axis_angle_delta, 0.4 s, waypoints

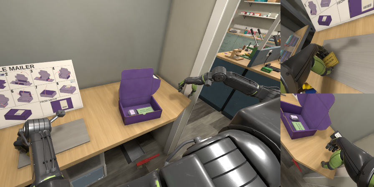R 509 -171 1002, 13 7 -99, 86 49 14, 51, tips 15 14 124, 21 80 125, 4 79 125, -12 80 121, -28 82 109. L 473 635 885, 0 1 -100, -71 -71 0, 45, tips 16 -17 124, 21 -77 125, 4 -77 125, -12 -75 122, -27 -75 110. Base. Camera 8 404 1454, 73 -37 -58, -39 -91 10

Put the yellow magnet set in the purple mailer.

right position: 0.0 0.0 0.0; rotation: 1.00 -0.08 0.03 0.1; gripper: 5.1; thumb: 0.0 0.0 0.0; index: 0.0 0.0 0.0; middle: 0.0 0.0 0.0; ring: 0.0 0.0 0.0; little: 0.0 -0.1 0.0
left position: 0.1 -0.4 1.1; rotation: -0.06 0.01 -1.00 0.5; gripper: 3.0; thumb: 0.0 -2.1 -0.4; index: -0.1 1.3 -0.2; middle: 0.1 0.9 -0.1; ring: 0.0 0.3 -0.1; little: 0.0 0.3 0.0
base: 0.0 0.0 0.0
